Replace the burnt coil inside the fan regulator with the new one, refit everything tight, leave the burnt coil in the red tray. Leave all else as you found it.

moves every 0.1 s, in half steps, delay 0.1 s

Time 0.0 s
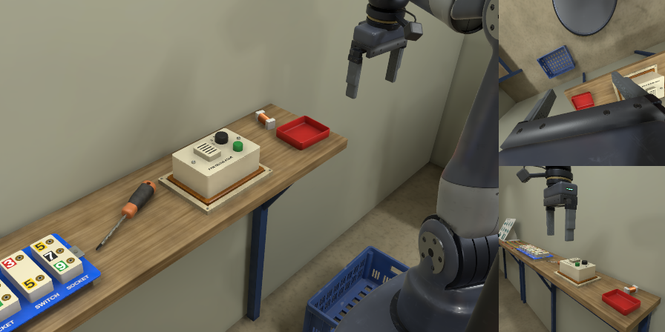C535 R565623492501600500424500435110e589555411

hold
R500494500
R500482500e500482500
R500466500e500464500
R500452500e500456500
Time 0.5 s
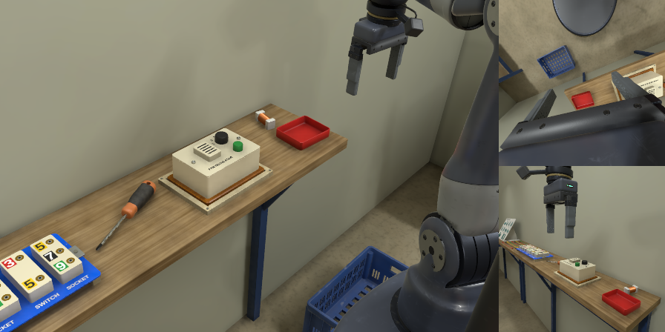C535 R565620492501600500424500435110e589554411

R502448499e500458500
R502450499e500458500
R500458500e500458500
R500464500e500460500
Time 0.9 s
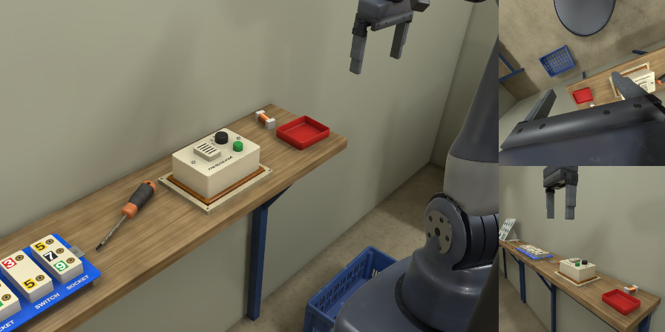C535 R565609492501600500424500435110e589544411

R501462502e500460500
R503468500e500460500
R500482500e500470500
R500496500
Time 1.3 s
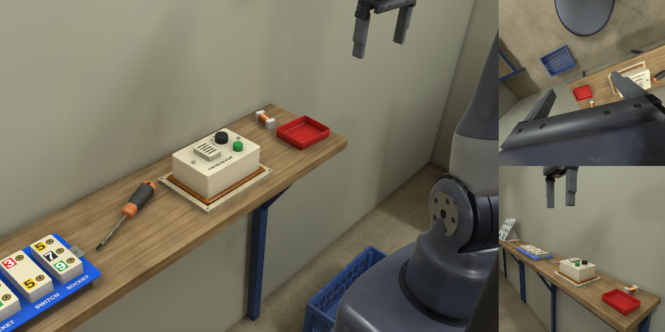C535 R565602492501600500424500435110e589535411

hold
hold
hold
hold
B507501500
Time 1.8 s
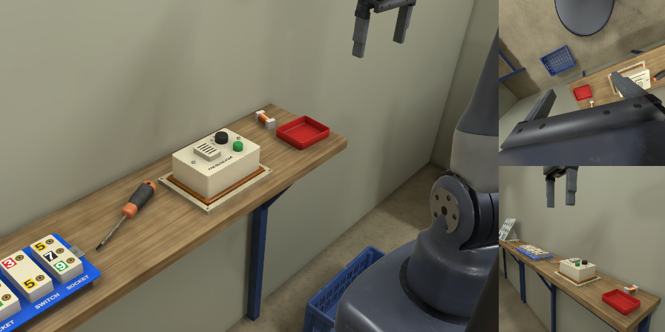C535 R565602492501600500424500435110e589534411

B521503500
B533504500
B535504500
B526503500
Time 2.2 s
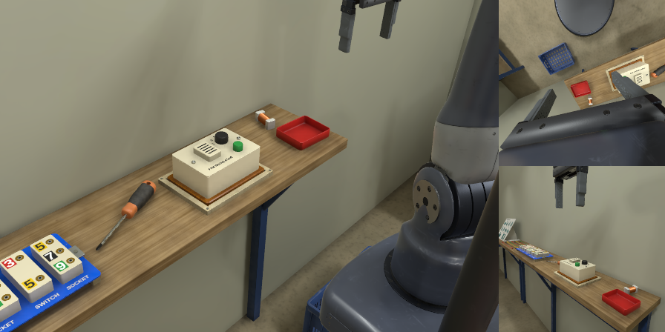C535 R558602498501600500424500435110e583534417

hold
hold
hold
hold
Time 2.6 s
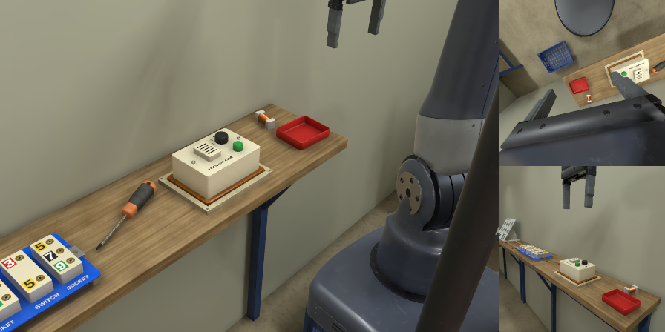C535 R555602501501600500424500435110e578534421

hold
hold
hold
R485510497500500500460
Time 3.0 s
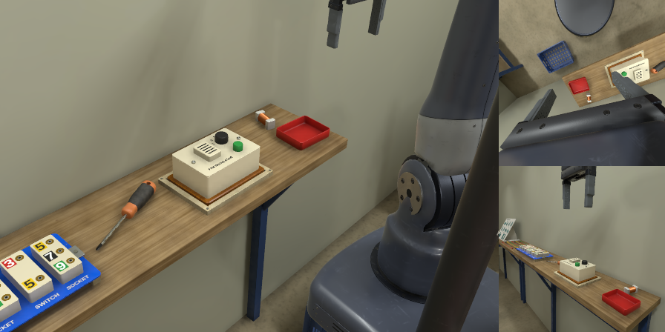C535 R554602501501600500424500435110e578534421

R467522493500498500460
R446536489500496500460
R430544486500496500500
R421550483501494502500
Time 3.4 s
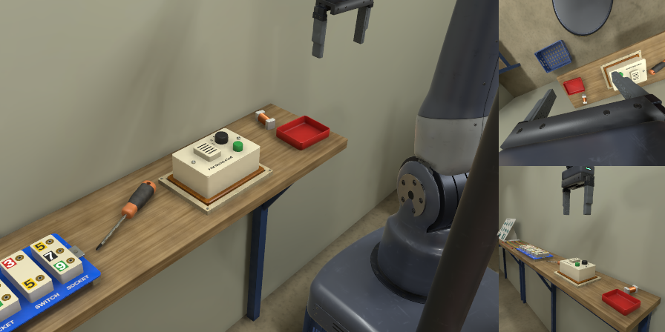C535 R546608500501600500425501434110e577534422

R417554481500494503500
R414556481500496503460
R415554483500496503460
R415554483500494503460
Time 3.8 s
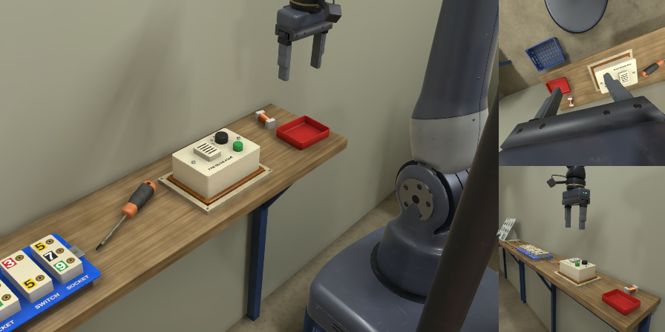C535 R527620496501600500428501431078e572535428

R417554481500494500463
R418552483500494500500
R421550483500496503500
R439538487500496503500
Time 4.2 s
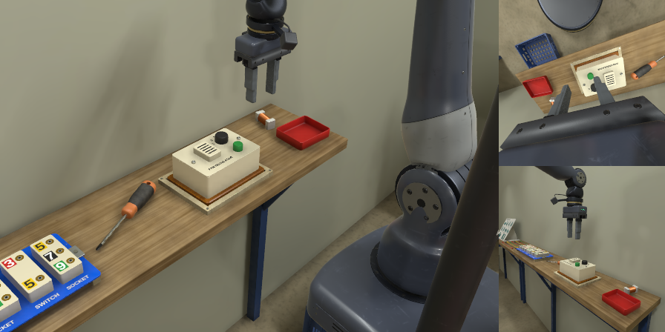C535 R509631492501600500431501428042e563537435

R456528489
R472518494
R485510497
R494504499
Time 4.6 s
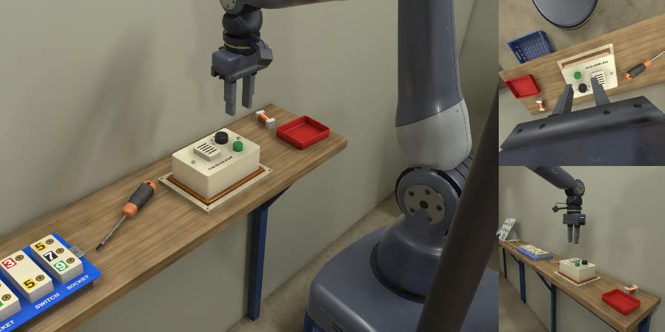C535 R500637490501600500432500427036e556540439

R499502498
hold
R502498499
hold
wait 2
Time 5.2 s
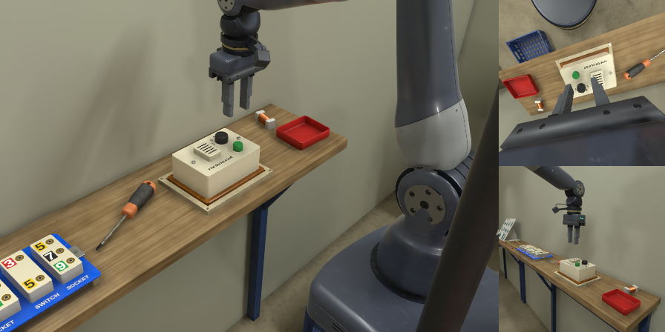C535 R499638490500600500432500427036e555540439

hold
hold
R504498499
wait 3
R502514506
R504530512501498502500
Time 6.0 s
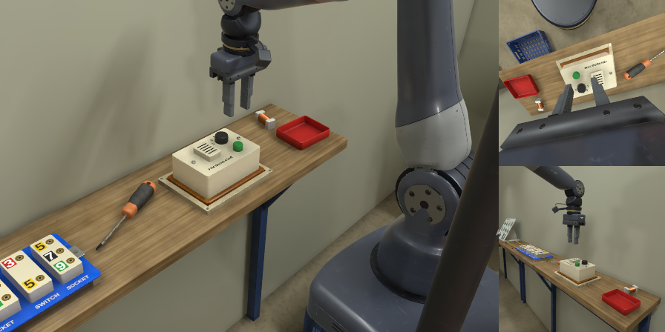C535 R500638490500600500432500427036e555540439

R506550518
R507560522
R506570523500498500500
R506572521
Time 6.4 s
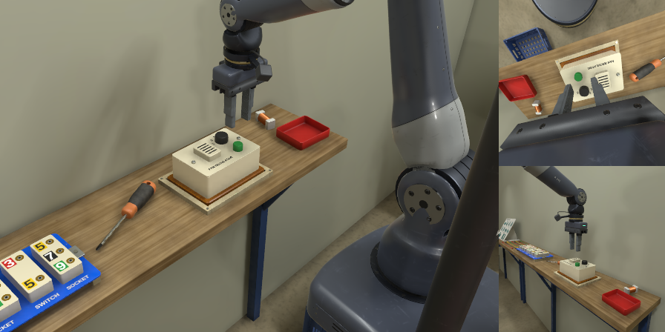C535 R501647494500600500433500426036e552543444

R505562513
R503544508
R501530502
R502518499
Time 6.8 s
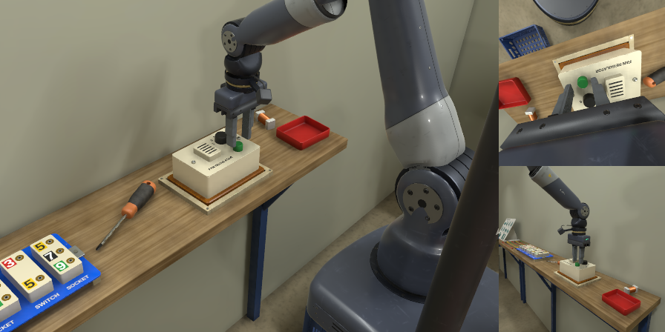C535 R501661497500600500433500425036e547547450

R502506499
hold
hold
R502500499500500500464
hold
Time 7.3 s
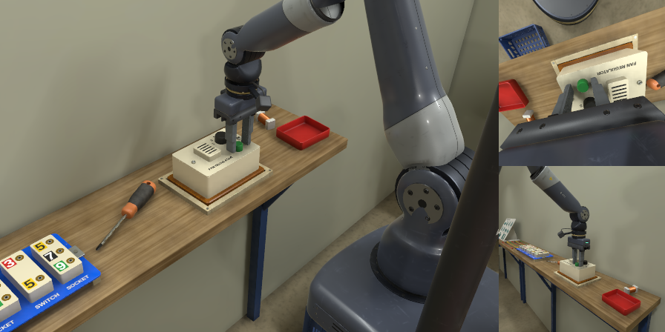C535 R501663497500600500433500425036e546548451

hold
hold
hold
hold
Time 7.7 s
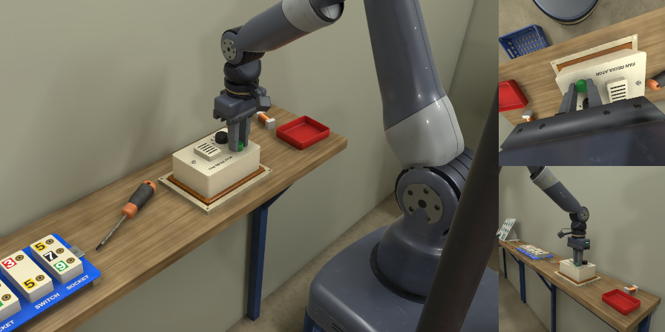C535 R501663496500600500433500425020e545548451

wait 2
R503496500
R503494500
R503490500
R503486500
R503490500
hold
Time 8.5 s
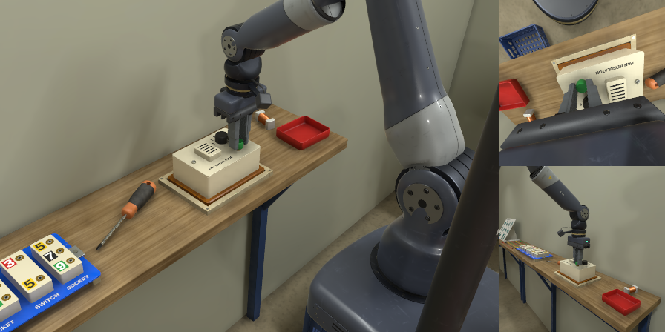C535 R501662497500600500433500425020e546547451

hold
R503480500
R507462502
R519460508
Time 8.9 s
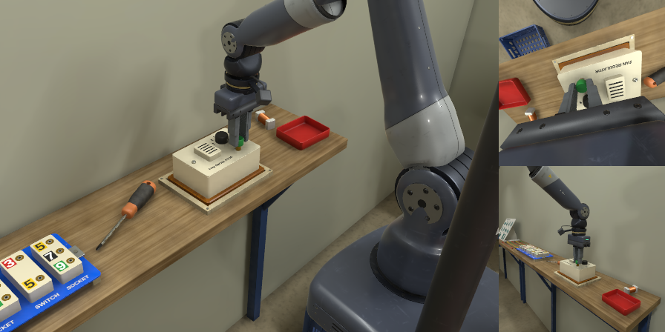C535 R501660497500600500433500425020e547547450

R535472518
R555488531
R568506538
R571526541
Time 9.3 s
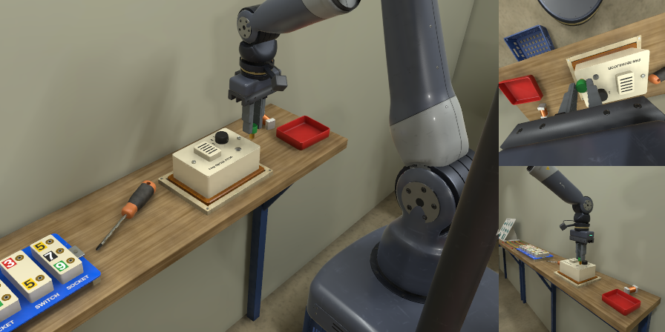C535 R508654501500600500433500425020e552544449

R569542540502500499500
R569554540
R571560541
R564560536
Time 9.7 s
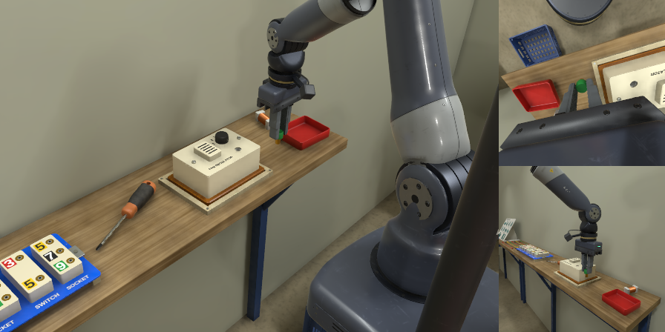C535 R525664510500600500433500425020e556546456

R551556529
R531546517
R513534507
R504522502
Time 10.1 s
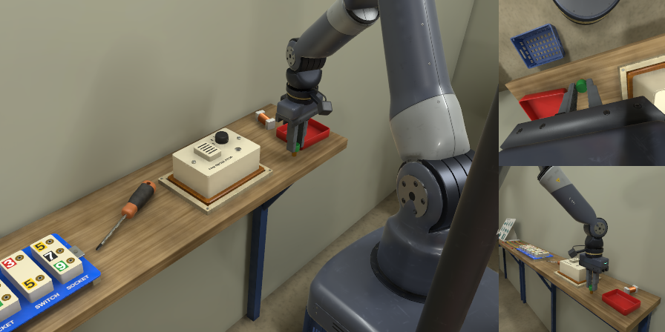C535 R534676515500600500433500425020e557551465

R500512500501500502515
R502506499
hold
hold
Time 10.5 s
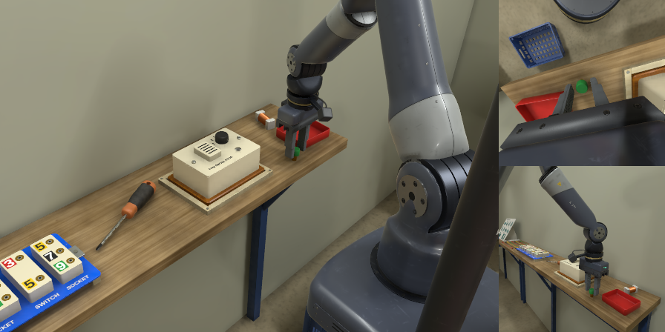C535 R534678516499600500433500425034e557553467

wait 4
R499498498
hold
hold
hold
R502480499500500500509
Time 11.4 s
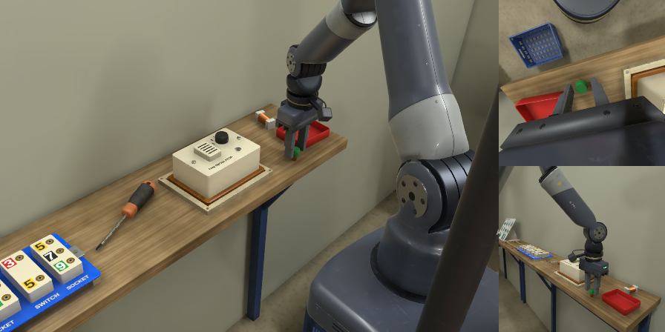C535 R534678515499600500433500425035e556553467

R498458497
R479444493
R457442488
R434444481
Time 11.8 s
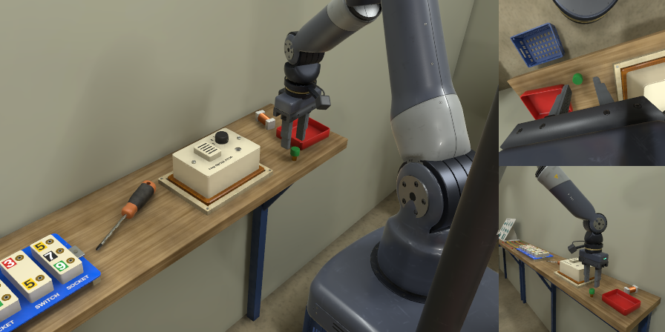C535 R532671515499600500433500425044e557550463

R416448474
R405454473
R404462471
R404468471
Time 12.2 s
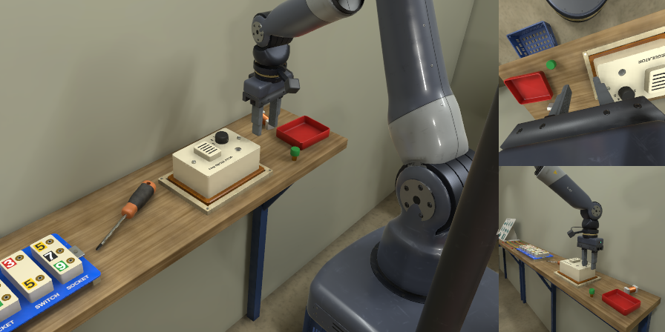C535 R512659510500600501433500425044e553547456

R411478474
R430486479
R453492486
R473496491
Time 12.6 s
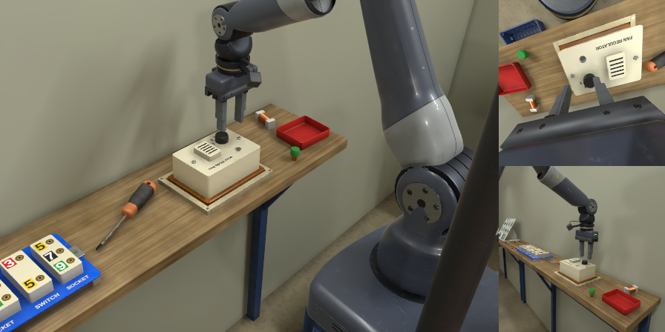C535 R495655505500600501433501425044e545549453

R486498495
R496498498
R499498498
hold
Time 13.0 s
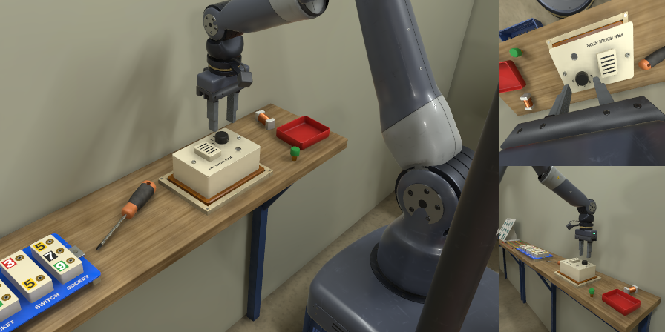C535 R492655504500600501433500425044e543550453

hold
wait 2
R503498500499500498500
hold
R503500500500500500500
